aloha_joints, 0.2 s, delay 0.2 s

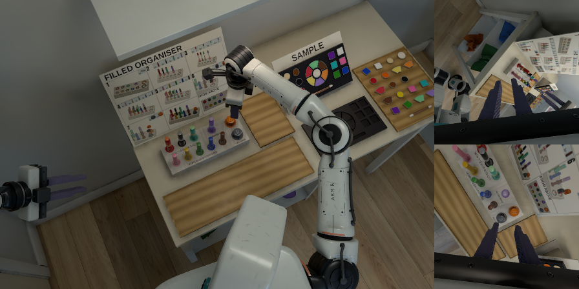R joints 113 21 -119 57 -61 86 148, 594 -205 194, -1 0 -100, 87 -48 -1, 37. L joints 115 75 -103 96 129 -75 78, 478 291 261, 21 -62 -76, 80 -34 50, 23. Torso joints 336. Base. Camera 67 22 1284, 36 -11 -92, -31 -95 -1
[2.009, 1.308, -1.794, 1.668, 2.253, -1.303, 1.365, 0.18, 1.969, 0.367, -2.081, 0.992, -1.058, 1.500, 2.585, 0.29, 0.336, 0.000, 0.000, 0.000]

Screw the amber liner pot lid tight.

[2.009, 1.309, -1.794, 1.669, 2.254, -1.303, 1.364, 0.18, 1.762, 0.290, -2.078, 0.829, -1.122, 1.378, 2.327, 0.29, 0.336, 0.000, 0.000, 0.000]
